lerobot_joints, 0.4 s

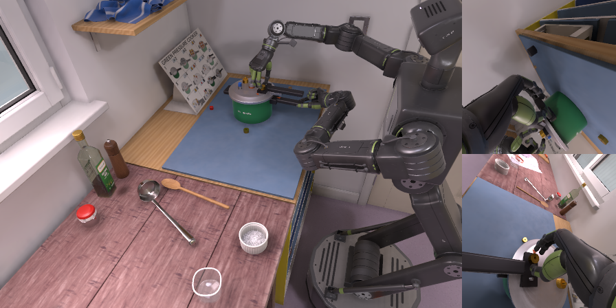R joints 94 44 -84 64 115 -74 -48, 591 -250 193, 0 0 -100, 40 92 0, 29, tips 15 25 124, 24 69 125, 6 69 125, -10 40 66, -22 39 59. L joints 62 -13 -90 95 0 -74 -19, 420 -254 114, 95 2 -30, 7 96 27, 23, tips 15 -27 124, 24 -64 125, 6 -67 125, -10 -43 56, -22 -42 51. Torso joints 447. Base. Camera 230 899 877, 32 -67 -67, -93 -37 -7
{"right_j1.pos": 94.0, "right_j2.pos": 44.3, "right_j3.pos": -83.7, "right_j4.pos": 64.0, "right_j5.pos": 115.4, "right_j6.pos": -73.9, "right_j7.pos": -48.1, "right_grip.pos": 31, "right_thumb_x.pos": 14.8, "right_thumb_y.pos": 24.6, "right_thumb_z.pos": 123.9, "right_index_x.pos": 23.9, "right_index_y.pos": 68.8, "right_index_z.pos": 124.9, "right_middle_x.pos": 6.2, "right_middle_y.pos": 69.2, "right_middle_z.pos": 124.8, "right_ring_x.pos": -9.9, "right_ring_y.pos": 40.3, "right_ring_z.pos": 65.9, "right_little_x.pos": -21.8, "right_little_y.pos": 38.9, "right_little_z.pos": 59.2, "left_j1.pos": 62.2, "left_j2.pos": -13.3, "left_j3.pos": -90.4, "left_j4.pos": 95.3, "left_j5.pos": 0.5, "left_j6.pos": -74.0, "left_j7.pos": -18.6, "left_grip.pos": 24, "left_thumb_x.pos": 15.1, "left_thumb_y.pos": -27.3, "left_thumb_z.pos": 123.9, "left_index_x.pos": 24.4, "left_index_y.pos": -63.7, "left_index_z.pos": 124.8, "left_middle_x.pos": 5.7, "left_middle_y.pos": -66.6, "left_middle_z.pos": 125.1, "left_ring_x.pos": -9.8, "left_ring_y.pos": -42.9, "left_ring_z.pos": 55.5, "left_little_x.pos": -22.0, "left_little_y.pos": -41.6, "left_little_z.pos": 50.6, "t1.pos": 446.7, "forward.pos": 0.0, "left.pos": 0.0, "turn_left.pos": 0.0}

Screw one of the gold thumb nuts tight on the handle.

{"right_j1.pos": 93.1, "right_j2.pos": 28.9, "right_j3.pos": -79.7, "right_j4.pos": 34.9, "right_j5.pos": 119.1, "right_j6.pos": -99.0, "right_j7.pos": -87.9, "right_grip.pos": 31, "right_thumb_x.pos": 15.0, "right_thumb_y.pos": 24.7, "right_thumb_z.pos": 123.9, "right_index_x.pos": 23.8, "right_index_y.pos": 68.2, "right_index_z.pos": 124.9, "right_middle_x.pos": 6.2, "right_middle_y.pos": 68.4, "right_middle_z.pos": 124.9, "right_ring_x.pos": -9.9, "right_ring_y.pos": 40.4, "right_ring_z.pos": 65.8, "right_little_x.pos": -21.6, "right_little_y.pos": 38.9, "right_little_z.pos": 59.3, "left_j1.pos": 62.1, "left_j2.pos": -13.4, "left_j3.pos": -90.4, "left_j4.pos": 95.5, "left_j5.pos": 0.3, "left_j6.pos": -74.3, "left_j7.pos": -18.5, "left_grip.pos": 8, "left_thumb_x.pos": 14.9, "left_thumb_y.pos": -38.8, "left_thumb_z.pos": 121.2, "left_index_x.pos": 23.7, "left_index_y.pos": -61.1, "left_index_z.pos": 124.5, "left_middle_x.pos": 5.9, "left_middle_y.pos": -56.3, "left_middle_z.pos": 121.3, "left_ring_x.pos": -9.9, "left_ring_y.pos": -43.1, "left_ring_z.pos": 55.3, "left_little_x.pos": -21.7, "left_little_y.pos": -41.6, "left_little_z.pos": 50.5, "t1.pos": 446.7, "forward.pos": 0.0, "left.pos": -0.1, "turn_left.pos": 0.0}
